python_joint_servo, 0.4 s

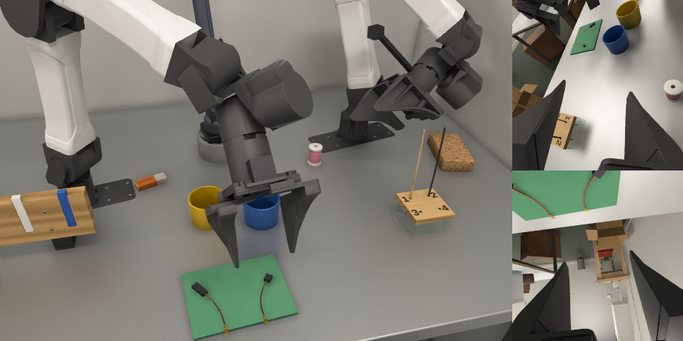R joints 43 8 107 30 120 36, 401 -67 103, 70 -3 -71, 4 100 0, 75. L joints -41 -17 144 87 31 7, 197 221 154, 35 -84 -42, -77 0 -64, 75. Camera 760 -221 525, -75 30 -59, 38 93 0
right.servo_j([0.753, 0.141, 1.870, 0.527, 2.095, 0.622])
right.gripper.move(0.075)
left.servo_j([-0.720, -0.296, 2.512, 1.525, 0.534, 0.121])
left.gripper.move(0.075)

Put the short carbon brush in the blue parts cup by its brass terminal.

right.servo_j([0.736, 0.234, 1.852, 0.526, 2.086, 0.705])
